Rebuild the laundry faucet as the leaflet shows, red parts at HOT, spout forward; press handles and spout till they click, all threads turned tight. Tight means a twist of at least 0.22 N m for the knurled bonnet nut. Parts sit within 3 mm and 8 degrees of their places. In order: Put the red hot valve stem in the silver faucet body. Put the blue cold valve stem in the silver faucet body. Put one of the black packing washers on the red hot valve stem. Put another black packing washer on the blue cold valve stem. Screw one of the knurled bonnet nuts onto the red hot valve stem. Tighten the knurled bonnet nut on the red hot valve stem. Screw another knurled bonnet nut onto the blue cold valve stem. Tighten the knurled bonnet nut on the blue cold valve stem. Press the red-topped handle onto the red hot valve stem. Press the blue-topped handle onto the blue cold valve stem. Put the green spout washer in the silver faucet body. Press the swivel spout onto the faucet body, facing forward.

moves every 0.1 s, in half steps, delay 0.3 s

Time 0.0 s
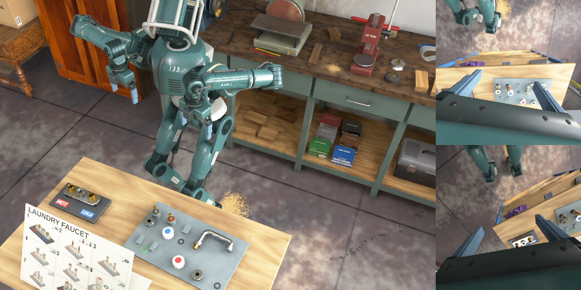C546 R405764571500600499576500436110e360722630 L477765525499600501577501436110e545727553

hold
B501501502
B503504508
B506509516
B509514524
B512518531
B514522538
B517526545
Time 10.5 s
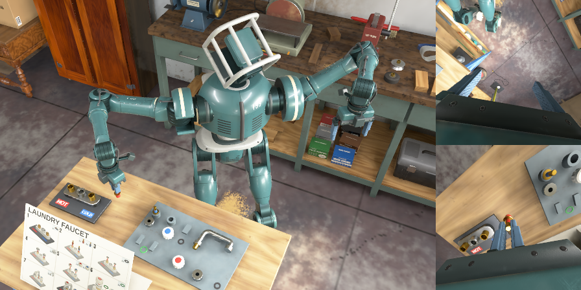C546 R398813493500600500571500430011e382765567 L614765518499600500598501519110e635727588

R397494533e505498519
R397494533e502506512
R399496534
R413502529
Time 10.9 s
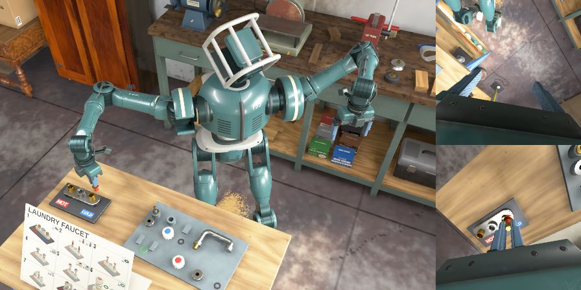C546 R376813500501600500572499430011e384764575 L614765518499600500598501519110e635727588

R431510522
R459518511
R484522504
R497518499
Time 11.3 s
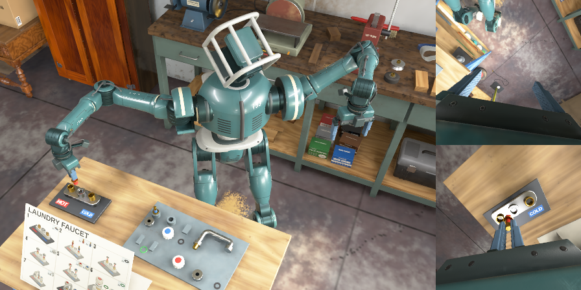C546 R355812507501600500572499430011e384764577 L614765518499600500598501519110e635727588

R500512500
R500506500
hold
hold
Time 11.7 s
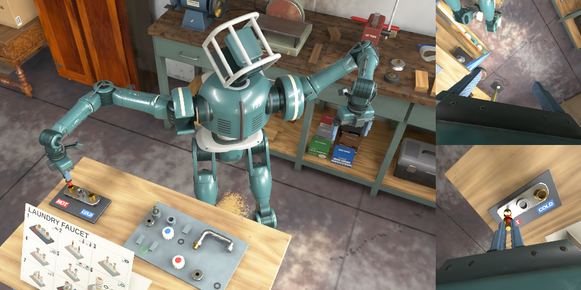C546 R350816509500600500572500430011e384764576 L614765518499600500598501519110e635727588

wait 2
R500502500
R498506501
R496508501
R496510501
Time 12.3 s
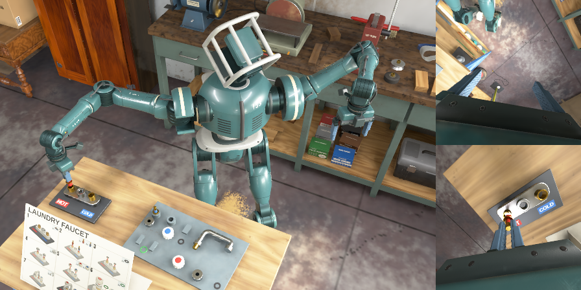C546 R350817509500600500572500430011e384764576 L614765518499600500598501519110e635727588

R498510501
R500510500
R500510500
R500510500
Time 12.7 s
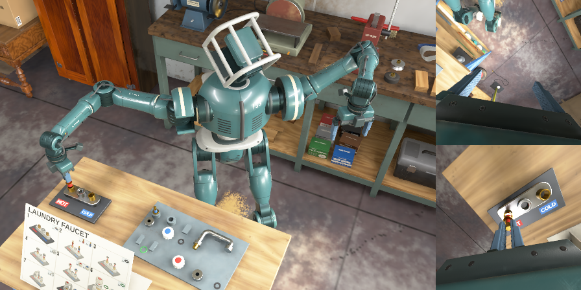C546 R349819509500600500572500430011e384764576 L614765518499600500598501519110e635727588

R500510500
R500512500
R500512500
R500510500
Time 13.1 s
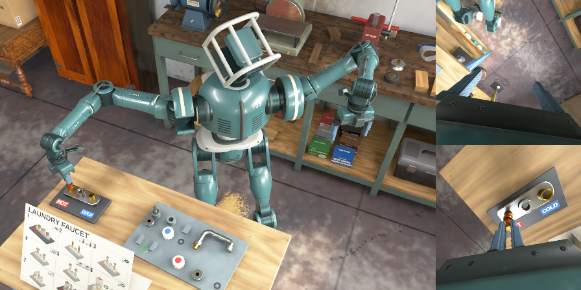C546 R349821509500600500572500430011e384764576 L614765518499600500598501519110e635727588

R500510500e500508500
R500510500
R500508500
hold
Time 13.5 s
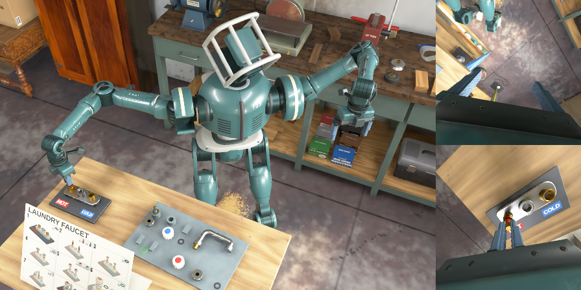C546 R349824509500600500572500430011e384764576 L614765518499600500598501519110e635727588

hold
hold
R500500500500500500511
hold
hold
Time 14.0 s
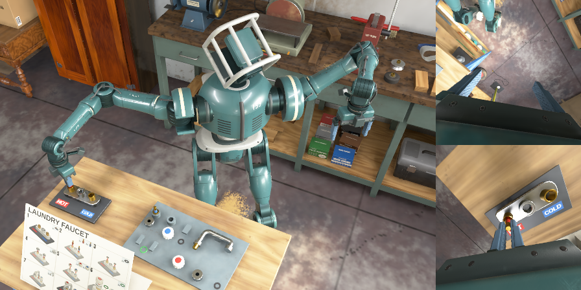C546 R349825509500600500572500430011e384766576 L614765518499600500598501519110e635727588

hold
hold
hold
R500482500
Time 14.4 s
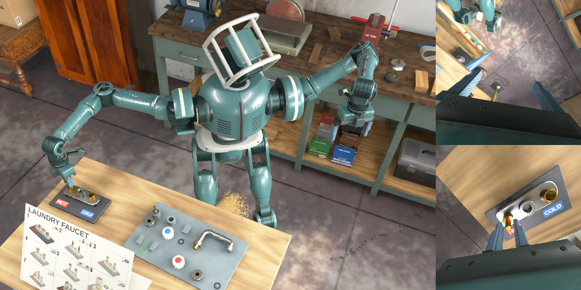C546 R349825509500600500572500430022e384766576 L614765518499600500598501519110e635727588

R502464499
R516452496
R533450490500500500504
R561466481e501498504
R587488476e501502502
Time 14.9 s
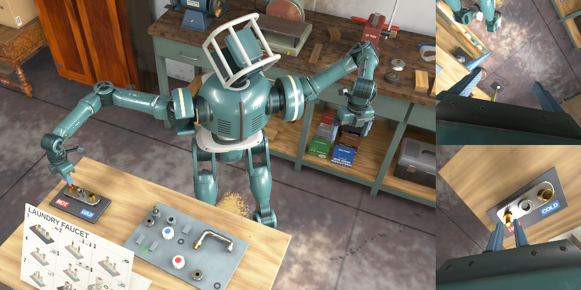C546 R349820509500600500572500430022e384765576 L614765518499600500598501519110e635727588

R600500471e499502498
R602504470e498500494
R602504470e496504482
R604504469e493504477
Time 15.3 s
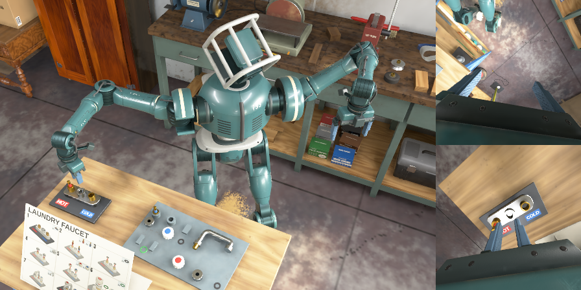C546 R364814505500600500572500430026e385764577 L614765518499600500598501519110e635727588

R602504470e492506467
R602506470
R602508470
R602506470
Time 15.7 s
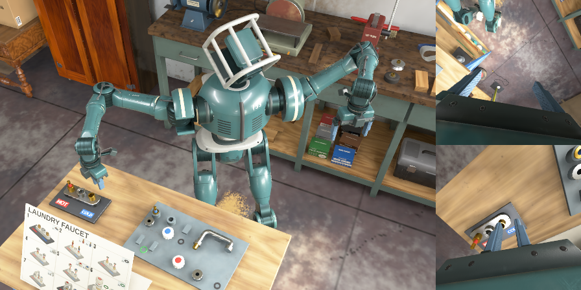C546 R386815498499600500572500430026e384764575 L614765518499600500598501519110e635727588

R602506470
R602508470
R602508470
R598508470500502500500
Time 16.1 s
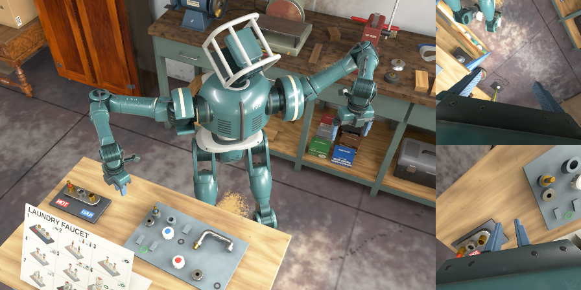C546 R408816492500600500572500430026e382765564 L614765518499600500598501519110e635727588

R586510474
R569512480
R543516488
R518520496
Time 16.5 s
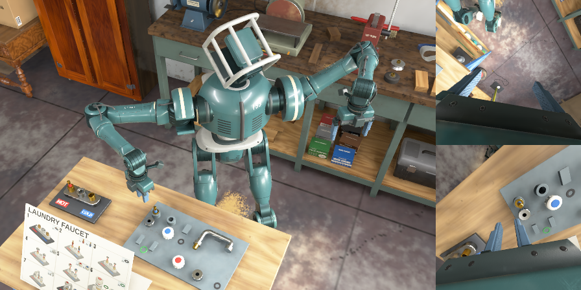C546 R429818486499600500571501430026e382767546 L614765518499600500598501519110e635727588

R504518499
R500512500
R499506498
hold
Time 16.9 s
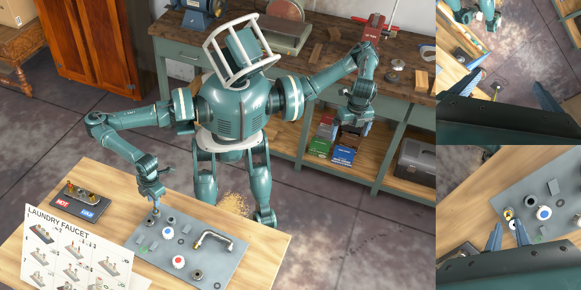C546 R437821484500600500571500429026e383769536 L614765518499600500598501519110e635727588

hold
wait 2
R499512503
R499524503
R499532503
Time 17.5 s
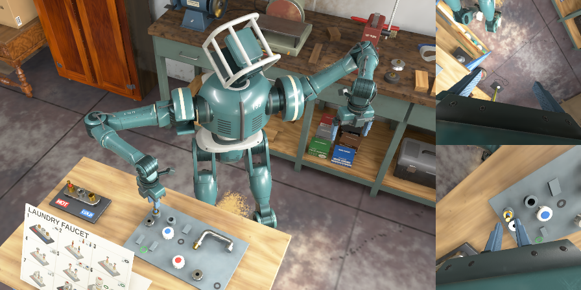C546 R437823483500600500571500430026e383769536 L614765518499600500598501519110e635727588

R500532500
R500528500
R500520500
R500514500
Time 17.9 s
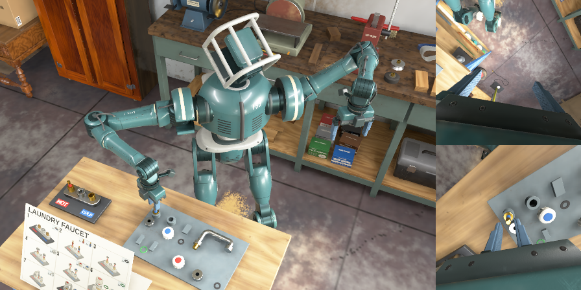C546 R437827484500600500571500430026e383770537 L614765518499600500598501519110e635727588

R500510500
hold
hold
R500500500500500500474
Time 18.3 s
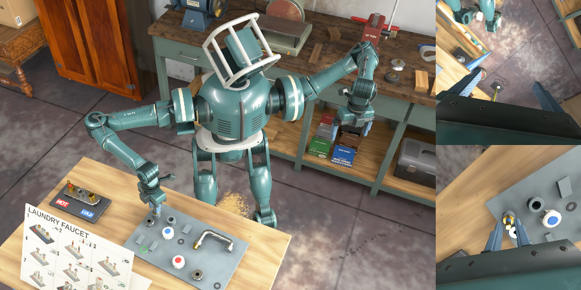C546 R437832484500600500571500430026e383770537 L614765518499600500598501519110e635727588

hold
hold
hold
hold
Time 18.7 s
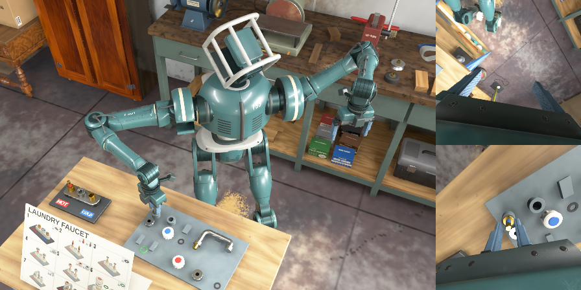C546 R437832484500600500571500430022e383770536 L614765518499600500598501519110e635727588

hold
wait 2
R500484500
R500464500
R498442501
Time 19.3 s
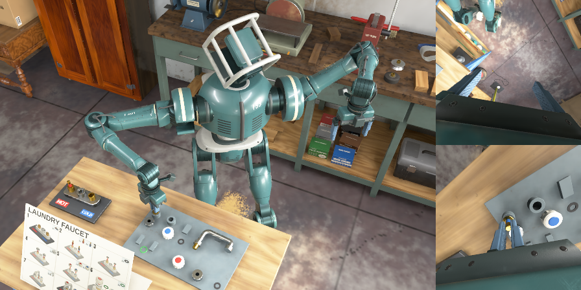C546 R437832484500600500571500430011e383770536 L614765518499600500598501519110e635727588

R494430502
R481430505
R460440509
R435454514e490492553
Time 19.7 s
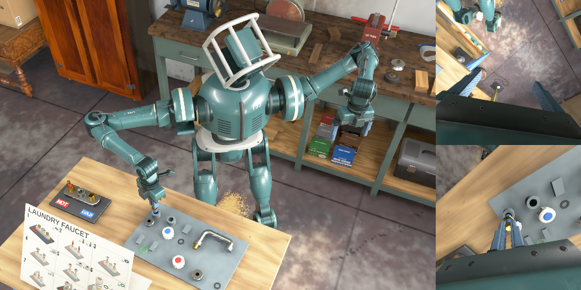C546 R436823484500600500571500430011e383770537 L614765518499600500598501519110e635727588

R415466519e490494570
R404476523e495494577
R402482522e498494574
R400488523e501498566
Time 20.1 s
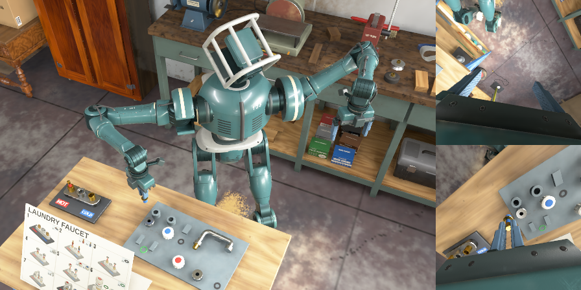C546 R426811486500600500571500430011e382768544 L614765518499600500598501519110e635727588

R400494523
R400502523500498500500
R400510523
R400512523
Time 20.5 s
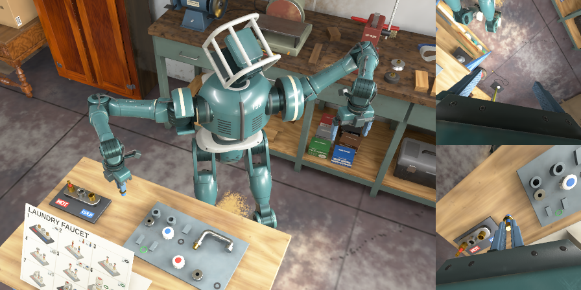C546 R405808491500600500571500430011e381767560 L614765518499600500598501519110e635727588

R402514522e505500526
R417518518e503506520
R439522514
R467524508
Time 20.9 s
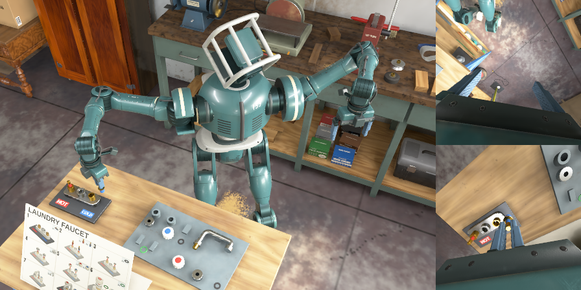C546 R383810496501600500572499430011e383765570 L614765518499600500598501519110e635727588

R489524504
R498518501
R500512500
hold
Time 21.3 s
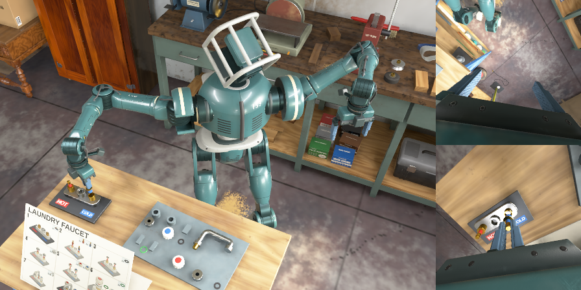C546 R372815499500600500572500430011e383766573 L614765518499600500598501519110e635727588

hold
hold
R500500500
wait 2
R500502500
R500506500
R502510499
R502510499
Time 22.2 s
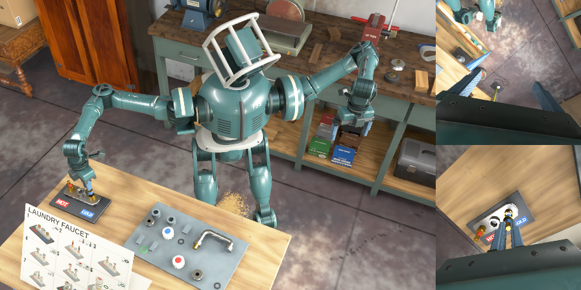C546 R372817499500600500572500430011e383766573 L614765518499600500598501519110e635727588

R500510500
R500510500
R500510500
R500510500
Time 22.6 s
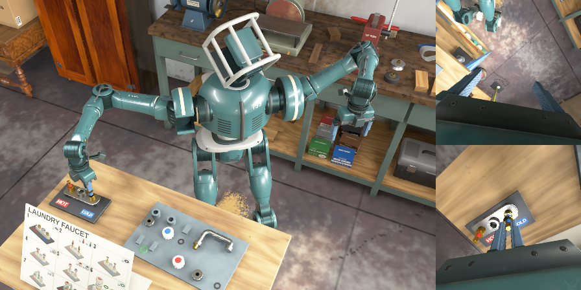C546 R372819499500600500572500430011e383766573 L614765518499600500598501519110e635727588

R500510500
R500510500
R500510500
R500510500
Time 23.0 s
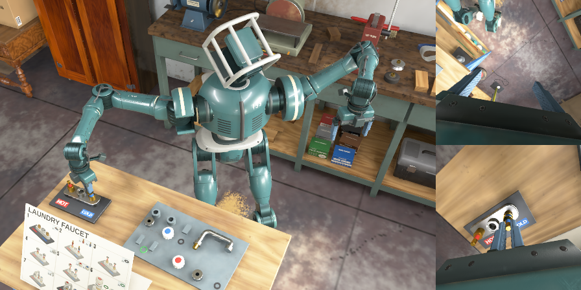C546 R372821499500600500572500430011e383766573 L614765518499600500598501519110e635727588

R500510500
R500510500
hold
R500502500
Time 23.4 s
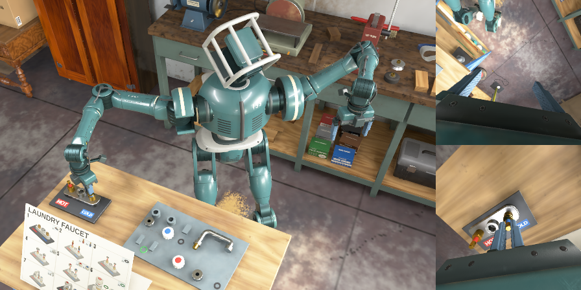C546 R372824499500600500572500430011e383766573 L614765518499600500598501519110e635727588

hold
hold
R500502500500500500511
hold
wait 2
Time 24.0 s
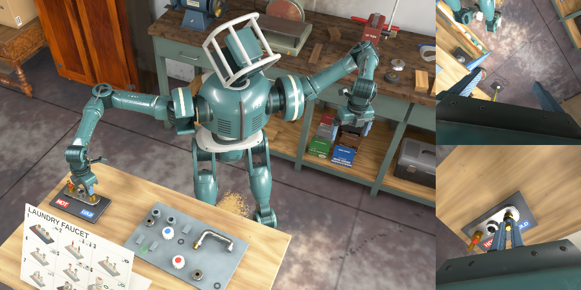C546 R372825499500600500572500430011e383766573 L614765518499600500598501519110e635727588

hold
hold
R500482500
R503462497
R514450491e498502490
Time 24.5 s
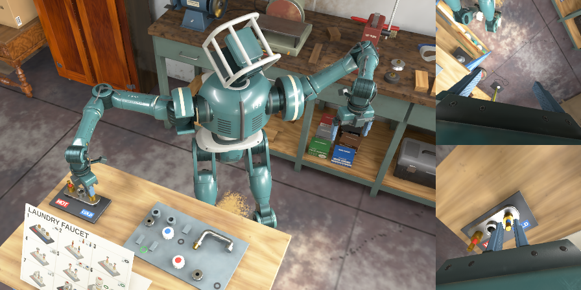C546 R372825499500600500572500430022e383766573 L614765518499600500598501519110e635727588

R529450481500500500512e496508482
R554468462
R575488444
R587502437
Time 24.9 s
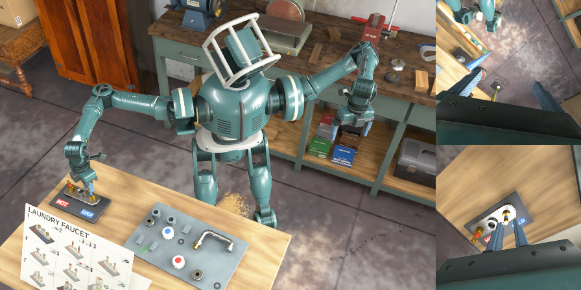C546 R374817497500600500572500430023e383765573 L614766518499600500598501519110e635727588

R590504438
R590504438
R587506437
R587508437
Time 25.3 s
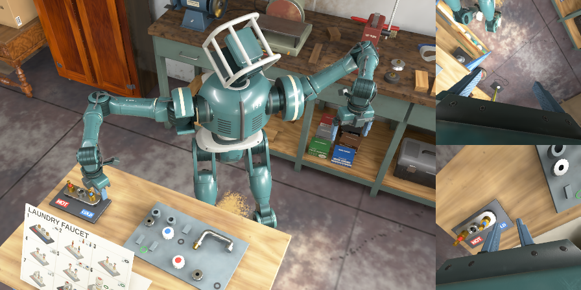C546 R390814486500600500572500430034e381766562 L614765518499600500598501519110e635727588

R587510437
R587510437
R588510439
R590512438
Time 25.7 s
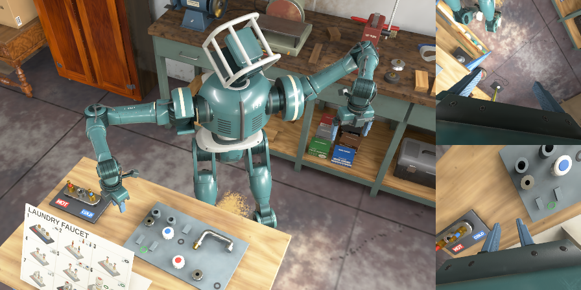C546 R409816473500600500572500430034e382768545 L614765518499600500598501519110e635727588

R587512437
R587512437
R588512439
R588512439e560504415
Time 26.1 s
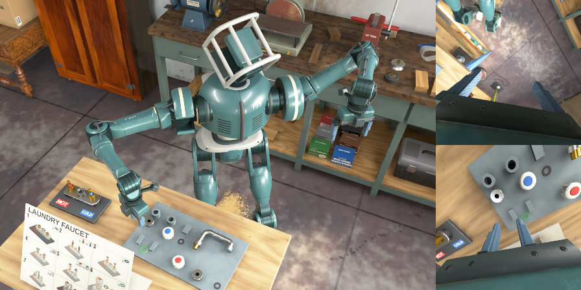C546 R428818459500600500572500430034e387771525 L614765518499600500598501519110e635727588

R588512439
R587512437
R588512439
R590512438
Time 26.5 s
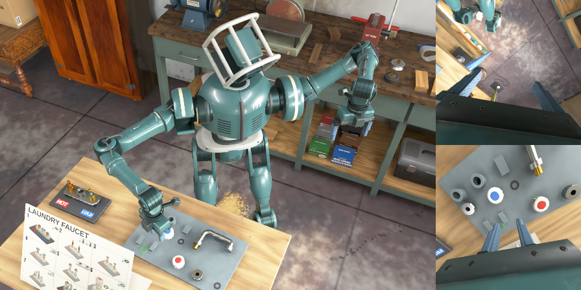C546 R447820446500600500572500430034e398773506 L614765518499600500598501519110e635727588

R589512436
R587512437
R587512437
R589512436500502500500
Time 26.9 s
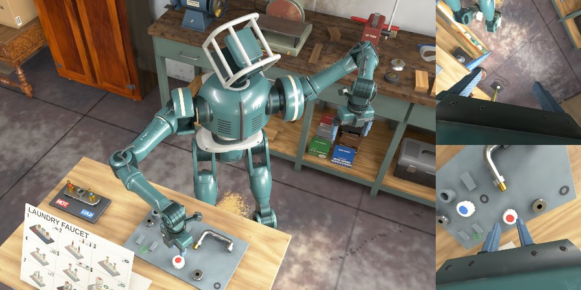C546 R466823433500600500572500430034e415775491 L614765518499600500598501519110e635727588

R588514439
R578514445
R562516455
R536520471
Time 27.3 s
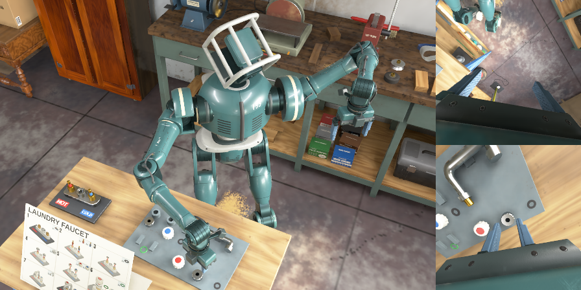C546 R485825420500600501571501429034e437775481 L614765518499600500598501519110e635727588

R514522486
R502520495
R499512498
R500506500
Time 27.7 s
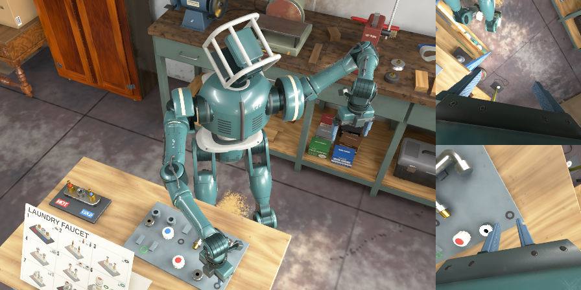C546 R496829412500600501571501429034e460775478 L614765518499600500598501519110e635727588

hold
hold
hold
hold
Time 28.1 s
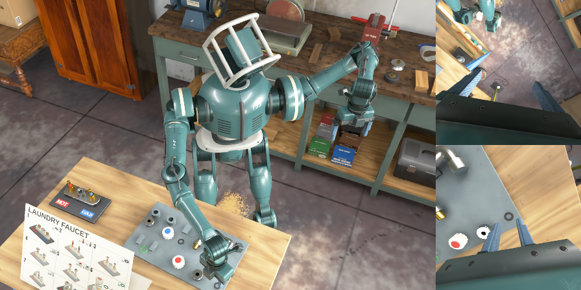C546 R496831412500600500571500430034e461776478 L614765518499600500598501519110e635727588

R500514500
R502528499
R502534499
R499532498
R500530500
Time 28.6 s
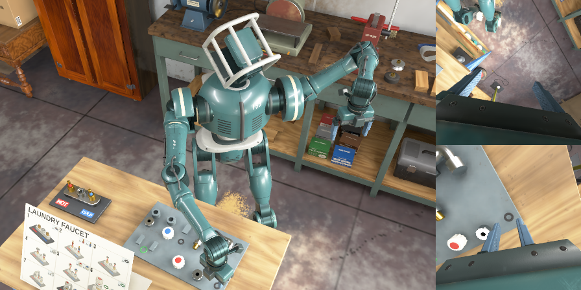C546 R496833412500600500571500429034e461776478 L614765518499600500598501519110e635727588

R500526500
R500518500
R500510500
hold
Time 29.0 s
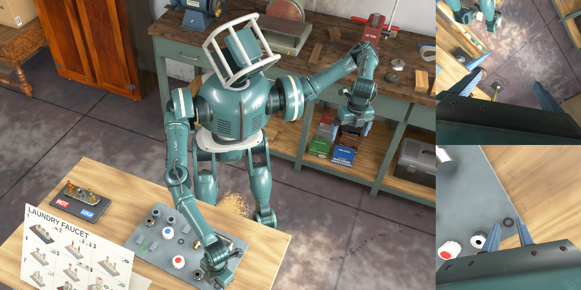C546 R497840411500600500571500430034e463780478 L614765518499600500598501519110e635727588

hold
R500506500500500500466
hold
hold
hold
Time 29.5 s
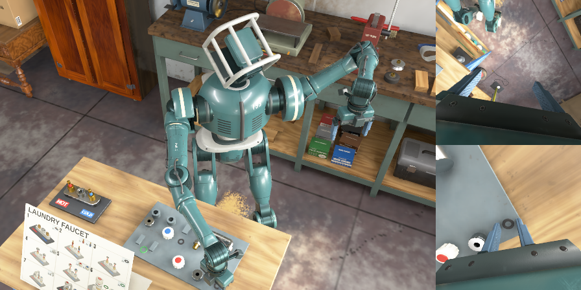C546 R497841411500600500571500430034e463781478 L614765518499600500598501519110e635727588

hold
hold
R497486503
R495466504
R493442505
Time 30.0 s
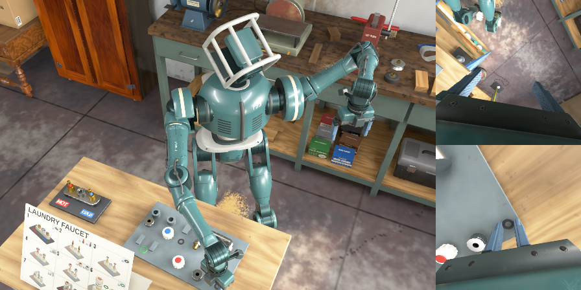C546 R497841411500600499571499430024e463781478 L614765518499600500598501519110e635727588

R486432509
R465440522
R441458537
R421476551
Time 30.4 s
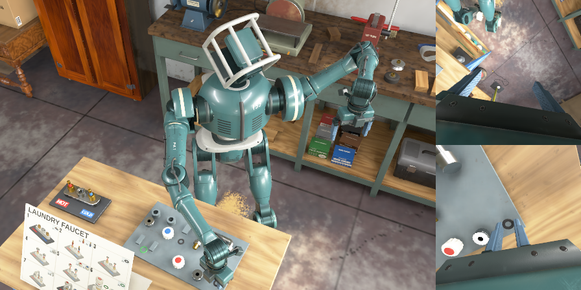C546 R496835412500600500571500430024e460778478 L614765518499600500598501519110e635727588

R411484559
R406490563
R404490564
R404492564
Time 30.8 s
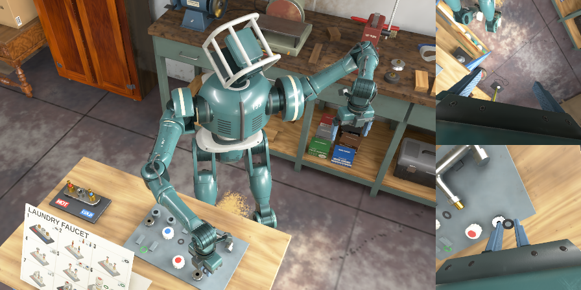C546 R485825419500600499571500430024e440775480 L614765518499600500598501519110e635727588

R404490562
R406490561
R406490563
R406492563
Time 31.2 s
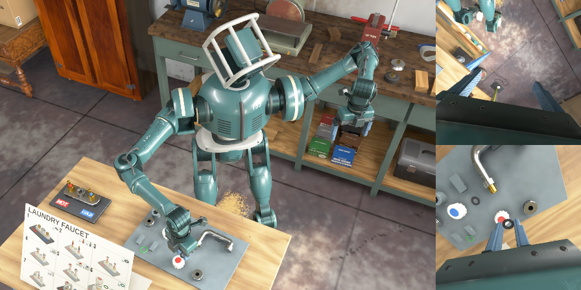C546 R465823432500600499571499429024e417775490 L614765518499600500598501519110e635727588

R406490561
R406490561
R406490563
R408490562
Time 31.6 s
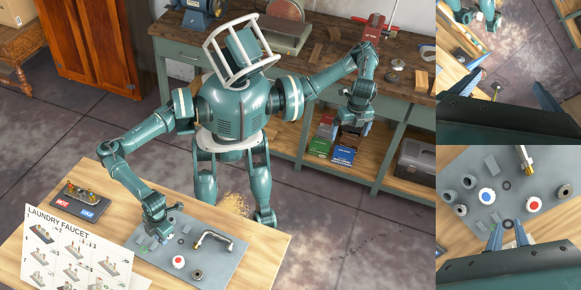C546 R445821445500600500571500429024e399774505 L614765518499600500598501519110e635727588

R407490561
R407490561
R406490561
R406490561
